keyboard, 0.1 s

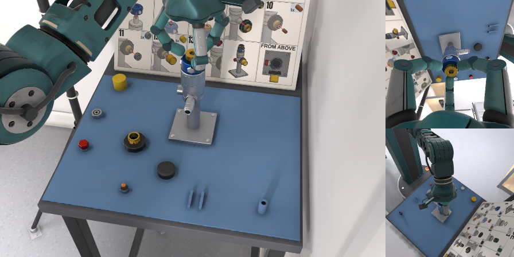R -1 436 561, 0 100 0, -76 0 -65, 32, tips 0 -24 136, 21 12 137, -21 12 137. Base. Camera 613, 0 74 67, 100 1 0

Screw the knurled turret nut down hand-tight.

> x1
